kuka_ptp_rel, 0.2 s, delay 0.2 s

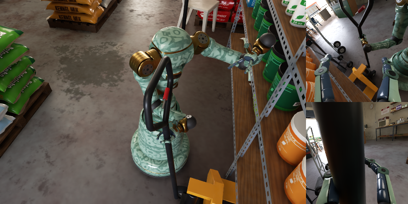R joints 11 -8 -12 109 78 94 -16, 346 -254 850, 6 -100 4, -99 -7 -13, 13, tips 0 -12 96, 0 12 97. L joints 64 46 -10 115 -62 90 -138, 353 122 1078, 6 -89 -45, -89 16 -43, 83, tips 0 50 96, 0 -49 97. Torso joints 269. Camera 760 -556 1645, -57 37 -73, 54 84 0

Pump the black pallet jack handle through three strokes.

R: PTP_REL {A1 5.48, A2 -2.26, A3 -0.41, A4 -8.90, A5 -2.06, A6 1.50, A7 0.14}
R: GRIP(11.2)
R: SET_thumb({thumb_x 0.0, thumb_y -1.1, thumb_z 0.3})
L: PTP_REL {A1 0.04, A2 0.01, A3 0.01, A4 0.11, A5 0.02, A6 -0.03, A7 0.11}
